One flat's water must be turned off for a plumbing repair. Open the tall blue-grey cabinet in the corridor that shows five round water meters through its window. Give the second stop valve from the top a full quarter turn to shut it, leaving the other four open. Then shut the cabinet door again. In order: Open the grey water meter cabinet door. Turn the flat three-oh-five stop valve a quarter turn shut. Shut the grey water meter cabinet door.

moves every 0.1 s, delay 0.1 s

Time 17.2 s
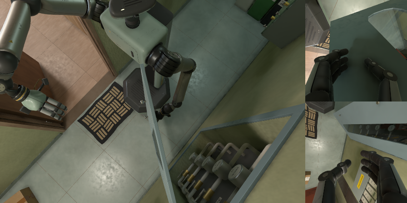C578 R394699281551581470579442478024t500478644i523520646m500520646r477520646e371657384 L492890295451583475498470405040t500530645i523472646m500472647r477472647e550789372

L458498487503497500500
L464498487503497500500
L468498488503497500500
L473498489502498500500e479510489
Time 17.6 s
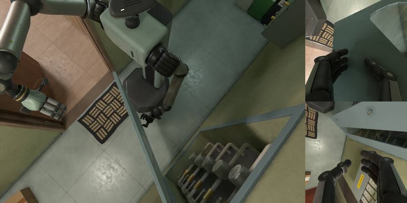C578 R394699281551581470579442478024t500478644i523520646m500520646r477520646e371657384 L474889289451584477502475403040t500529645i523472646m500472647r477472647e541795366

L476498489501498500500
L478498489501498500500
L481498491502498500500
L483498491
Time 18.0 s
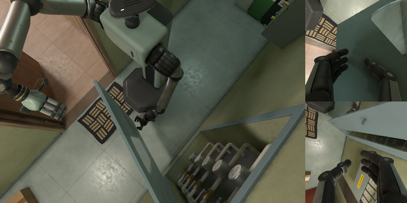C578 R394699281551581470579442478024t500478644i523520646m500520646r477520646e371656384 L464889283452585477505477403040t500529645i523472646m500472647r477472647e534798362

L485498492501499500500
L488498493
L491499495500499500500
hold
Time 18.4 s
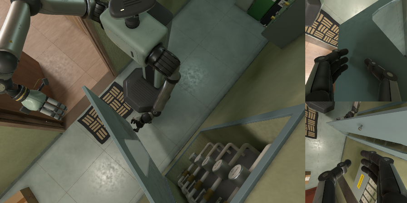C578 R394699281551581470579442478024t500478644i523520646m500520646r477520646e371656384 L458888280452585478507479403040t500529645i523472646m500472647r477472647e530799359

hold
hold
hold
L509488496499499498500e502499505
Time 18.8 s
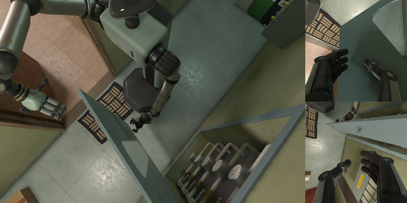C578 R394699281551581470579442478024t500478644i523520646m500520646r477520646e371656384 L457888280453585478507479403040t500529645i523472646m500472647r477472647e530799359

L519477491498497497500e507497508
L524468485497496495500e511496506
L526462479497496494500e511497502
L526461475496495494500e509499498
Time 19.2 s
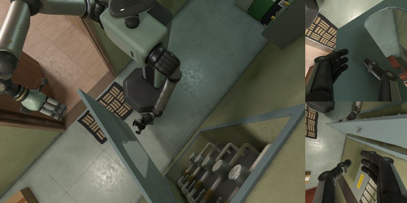C578 R394699281551581470579442478024t500478644i523520646m500520646r477520646e371656384 L467875273460587472511474404040t500529645i523472646m500472647r477472647e534798362

L524462473496494493500e507500495
L522461472496494493500e504500491
L522460471495494493500e502500489
L521461472494494492500e502501487
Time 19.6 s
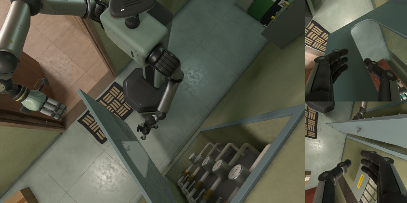C578 R394699281551581470579442478024t500478644i523520646m500520646r477520646e371656384 L477858261472589463516467407040t500529645i523472646m500472647r477472647e537798359

L520461472494494492500
L520460472494493492500
L520459472493493491500
L519461473492493491500
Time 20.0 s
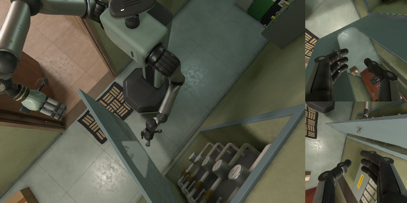C578 R394699281551581470579442478024t500478644i523520646m500520646r477520646e371657384 L487841248487587453520456413040t500529645i523472646m500472647r477472647e540798351

L520461474492493492500
L521461474491492492500
L521461474490492491500
L522461474490492491500
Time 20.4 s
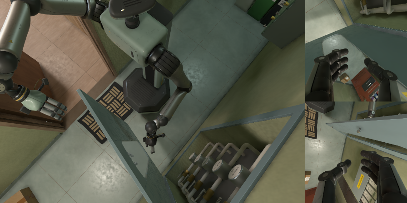C578 R394699281551581470579442478024t500478644i523520646m500520646r477520646e371657384 L496824236504581441524442422040t500529645i523472646m500472647r477472647e553791336

L523461474489492491500
L523462475488493491500
L524462475487493491500
L526462476487493492500
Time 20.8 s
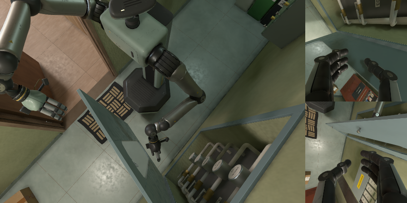C578 R394699281551581470579442478024t500478644i523520646m500520646r477520646e371657384 L506808224521568430523426436040t500529645i523472646m500472647r477472647e569774315

L527462477487493492500
L528463478486493491500
L528464479485492491500
L528465479485493491500
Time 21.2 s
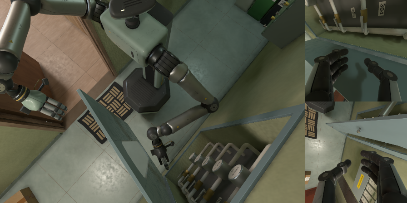C578 R394699281551581470579442478024t500478644i523520646m500520646r477520646e371657384 L518792214537548420519412456040t500529645i523472646m500472647r477472647e578748299

L528467480486493492500
L528468482486494492500e495444474
L528469484486494492500e492450478
L527471485486495493500e494468486
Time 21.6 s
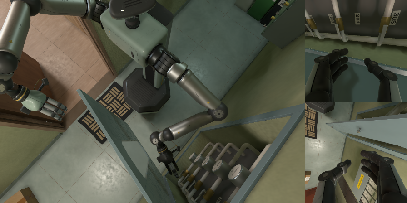C578 R394699281551581470579442478024t500478644i523520646m500520646r477520646e371656385 L530778205549526417511403476040t500529645i523472646m500472647r477472647e576724288

L527471485486495493500
L528473486487495493500
L526475487488496494500
L520481491491497496500
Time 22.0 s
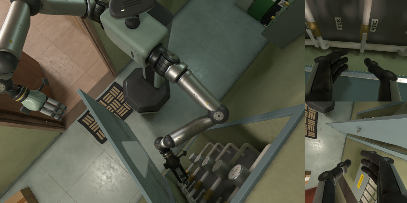C578 R394699281551581470579442478024t500478644i523520646m500520646r477520646e371657385 L541767198555504417502400496040t500529645i523472646m500472647r477472647e573717284

L510490497
hold
L502498503500499500500
L501498503
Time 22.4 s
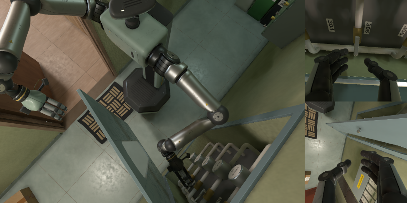C578 R394699281551581470579442478024t500478644i523520646m500520646r477520646e371656385 L544765196557501418501400500040t500529645i523472646m500472647r477472647e573717284

hold
hold
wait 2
L501498503
hold
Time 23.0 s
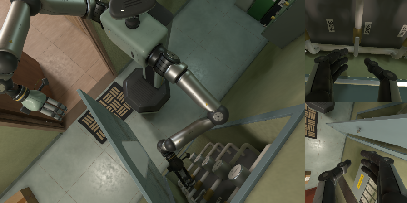C578 R394699281551581470579442478024t500478644i523520646m500520646r477520646e371656385 L544765196557501418500400499040t500529645i523472646m500472647r477472647e573717284

hold
hold
L507499493499501499500t500497500i500503500m500504500r500504500
L513499484497502498500t500495500i500505500m500505500r500505500
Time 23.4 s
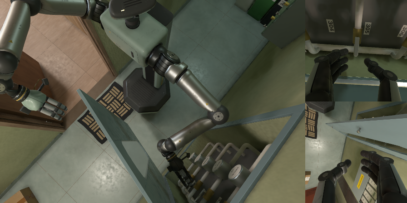C578 R394699281551581470579442478024t500478644i523520646m500520646r477520646e371656385 L545765195556500417500400500039t500529645i523473646m500473647r477473647e572716283

L515498481497502497500t500497500i500501500m500502500r500502500
L514498482497502497500t500487496i500506498m500506498r500507498
L514497483497502498500t500498500i500502500m500501500r500501500
L513497485497502498500t500494498i500504499m500504499r500504499
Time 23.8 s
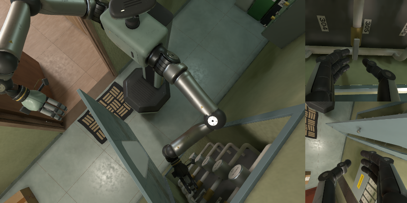C578 R394699281551581470579442478024t500478644i523520646m500520646r477520646e371657385 L551765186553493416496400505025t500521643i523478645m500478646r477479646e564706276

L511496487t500504502i500499501m500499501r500498501
L508497489
L505497494500500500500
hold
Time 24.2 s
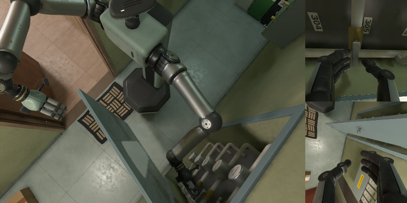C578 R394699281551581470579442478024t500478644i523520646m500520646r477520646e371656385 L555765181552491415494400507029t500524645i523477646m500477646r477477647e559702274

L500498502
Lt500498500i500501500m500502500r500502500
Lt500495500i500505500m500505500r500505500
hold
Lt500495500i500505500m500505500r500505500
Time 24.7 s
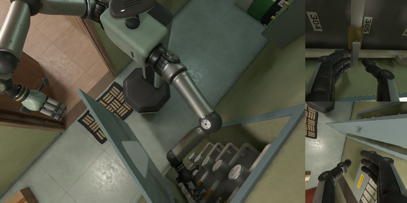C578 R394699281551581470579442478024t500478644i523520646m500520646r477520646e371656385 L555765181552491415495400507023t500521645i523480646m500481647r477480647e559702274

Lt500495500i500505500m500505500r500505500
Lt500495500i500505500m500501500r500505500
Lt500495500i500505500m500499500r500505500
Lt500495500i500499500r500501500
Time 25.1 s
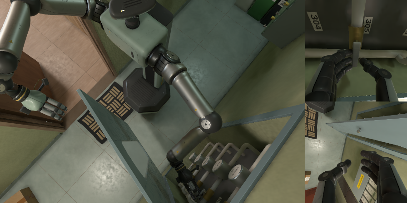C578 R394699281551581470579442478024t500478644i523520646m500520646r477520646e371656385 L555765181552492415495400506016t500516645i523484647m500482647r477485647e559702274

Lt500495500
Lt500497500
Lt500489495i500510497m500508498r500509497
Lt500478488i500517494m500514495r500517494
L500499502501500499500t500470480i500522491m500520492r500522490
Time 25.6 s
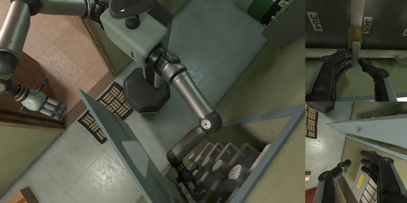C578 R394699281551581470579442478024t500478644i523520646m500520646r477520646e371656385 L555765181552492415495400507012t500512645i523483647m500482647r477485647e559702274

L501500503505500495500t500471481r500520491
L501503503510500490500t500471481i500521491r500517493
L502505503513499488500
L502506504514499488500
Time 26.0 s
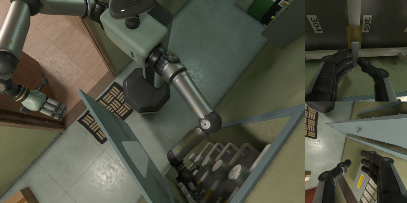C578 R394699281551581470579442478024t500478644i523520646m500520646r477520646e371656385 L554766181551495414485401497009t500511644i523484647m500484646r477488646e557700273

L503506504514499488500
L503506504514499487500
L504505505514499487500t500473484i500523490
L504505505514499487500e489496496
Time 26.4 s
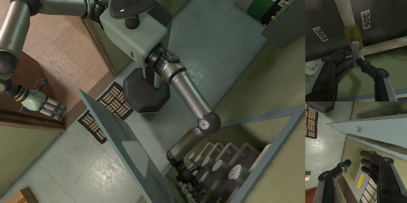C578 R394699281551581470579442478024t500478644i523520646m500520646r477520646e371656385 L555769181551503414467408477008t500510643i523484647m500484646r477488646e555698272

L505505505514499488500e489496495
L505504506514499488500e492497496
L506504506514499487500
L506503506514499487500
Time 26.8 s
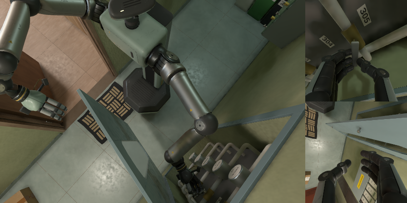C578 R394699281551581470579442478024t500478644i523520646m500520646r477520646e371656385 L555771182552511415451422460008t500510643i523484648m500484646r477489646e551695271

L507503507514499487500i500524488m500518492
L507502507514499487500
L507501507514498487500
L507500507513498487500
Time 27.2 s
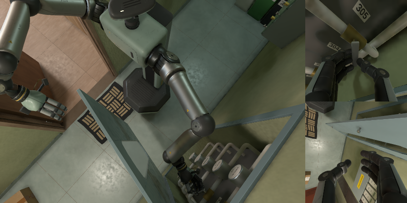C578 R394699281551581470579442478024t500478644i523520646m500520646r477520646e371656385 L557774184554518418438442446008t500510643i523484647m500484646r477489646e547692270

L508500508513499487500
L508499508513499486500
L508498508513498486500
L508497507513498486500
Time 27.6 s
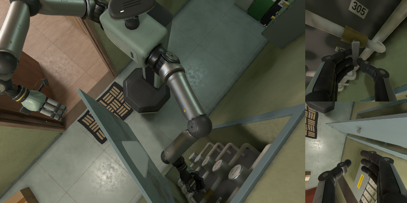C578 R394699281551581470579442478024t500478644i523520646m500520646r477520646e371656385 L558775186558524422430467437008t500510643i523484647m500484646r477489646e542690268

L508496507513499487500
L509496507513499487500
L509495507512499486500t500474485
L509494507512499486500
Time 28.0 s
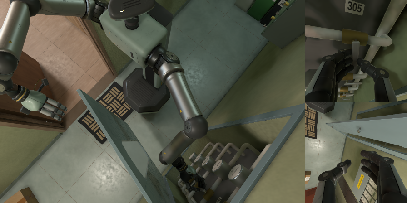C578 R394699281551581470579442478024t500478644i523520646m500520646r477520646e371656385 L560776188563529428426493433008t500510643i523484647m500485646r477489646e538688267

L508493506512499486500
L508493506512499486500
L508493505507499490500t500473484i500520491m500515494
L508495503
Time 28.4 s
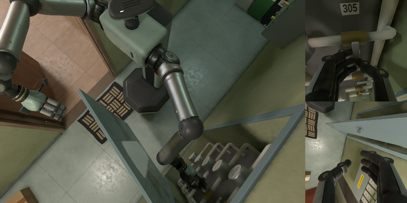C578 R393699281551581470579442478024t500478644i523520646m500520646r477520646e371656385 L561775190567530432426517435001t500509643i523484647m500491643r477502640e534687267

Lt500473482r500501500
hold
L507496502t500473483r500499501
L504496503501499498500t500481489i500515494m500505499r500494503
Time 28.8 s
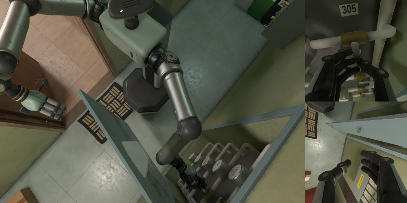C578 R394699281551581470579442478024t500478644i523520646m500520646r477520646e371656385 L561775190567530432427518435001t500510643i523485647m500491643r477504640e533687266

L501497505501500499500t500494497i500508497m500500501r500488505
Lt500508501i500499499m500492503r500480506
Lt500513502i500494500m500487503r500480505
L501498503t500518501i500488499m500483502r500482502
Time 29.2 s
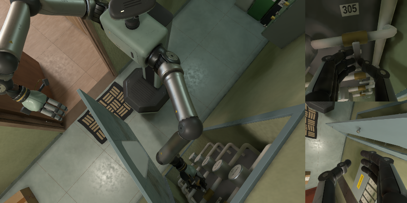C578 R394699281551581470579442478024t500478644i523520646m500520646r477520646e371656385 L562775191568530433427518435012t500515644i523484646m500486646r477487646e534687267

R499500502 Lt500517501i500490500m500489501r500489501
R499500501 L498499499t500515500i500495500m500495500
Lt500504500
Lt500498500
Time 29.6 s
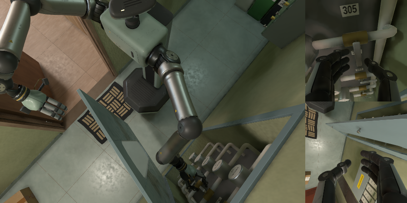C578 R394699281551581470579442478024t500478644i523520646m500520646r477520646e371657385 L561775191568530433427519435038t500531645i523475646m500476647r477476646e533687266

L501498503t500495500r500499500
hold
L499497504499500500500t500499500i500499500m500498500r500498500
L491495510497500502500
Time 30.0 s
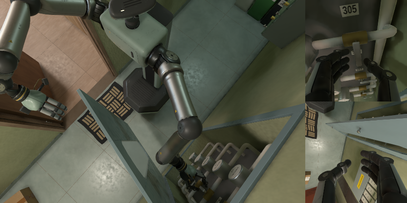C578 R394699281551581470579442478024t500478644i523520646m500520646r477520646e371656385 L561775191568529432427519435034t500527645i523475647m500475647r477475647e533687266

L482492517497500504500
L479489521498502505500e496487504
L481489521500503505500e492480506
L489493515501502504500e491485504
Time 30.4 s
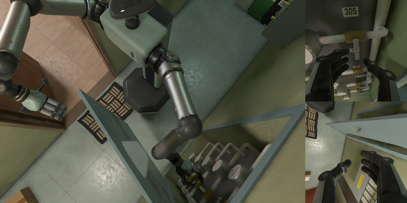C578 R394699281551581470579442478024t500478644i523520646m500520646r477520646e371657385 L553772199564532430424512436036t500527645i523474647m500474647r477474647e531681268

hold
hold
hold
hold
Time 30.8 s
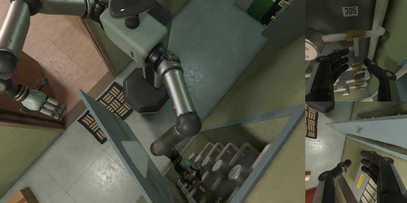C578 R394699281551581470579442478024t500478644i523520646m500520646r477520646e371656385 L552771200563534430423511437036t500527645i523474647m500474647r477474647e530680269

hold
L499497503
hold
hold
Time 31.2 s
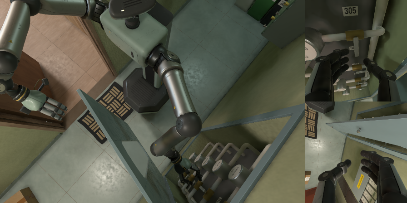C578 R394699281551581470579442478024t500478644i523520646m500520646r477520646e371656385 L552771200563534430423511437036t500527645i523474647m500474647r477474647e530679269

L500498501
hold
hold
L499505514503501503500t500497500i500503500m500504500r500503500
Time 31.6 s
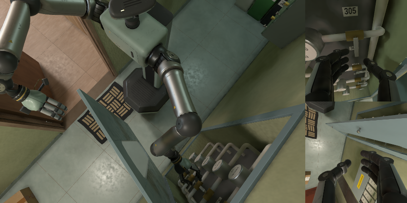C578 R394699281551581470579442478024t500478644i523520646m500520646r477520646e371656385 L552771200563534430423511437036t500527645i523474647m500474647r477474647e531679269

L499512528506502506500t500495500i500505500m500505500r500505500
L502520538507503509500m500505500
L506526542508503510500i500501500m500501500r500501500
L510531542508502509500t500489496i500506498m500506498r500506498
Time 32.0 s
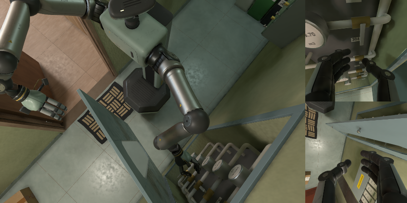C578 R394699281551580470579442478024t500478644i523520646m500520646r477520646e371656385 L553780214555548432420508441027t500523645i523479647m500478647r477478647e541677273

L512533540507501508500t500499500i500501500m500501500r500501500
L513533538506501507500t500493498i500504499m500504499r500504499
L513532538506500505500t500503502i500499501m500499501r500499501
L513532539505499504500
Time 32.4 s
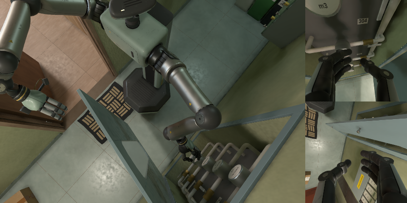C578 R394699281551581470579442478024t500478644i523520646m500520646r477520646e371656384 L558795230549559436418506443019t500518643i523481646m500481646r477481646e551681276

L512533540504499504500
L511533540503499503500
R503498501499500500500 L510533539503499502500
R515495496496498498500 L508533540503498502500
